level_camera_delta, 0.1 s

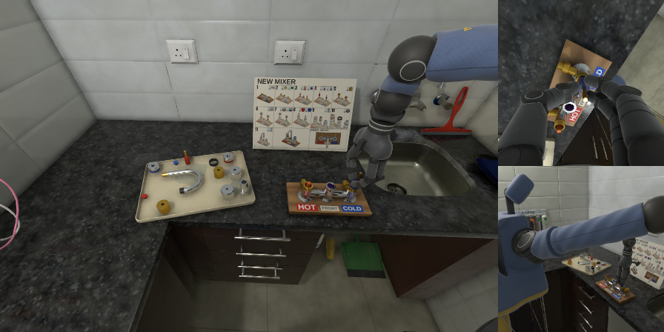R 343 507 466, -2 100 -8, 33 -7 -94, 5, tips 0 -14 175, 15 14 176, -15 14 177. Base. Head -6 44. Camera 619, 0 70 72, 100 0 0

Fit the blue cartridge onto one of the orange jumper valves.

R500512499500500500495t500530484i500476489m500474487 B500500500 E501500
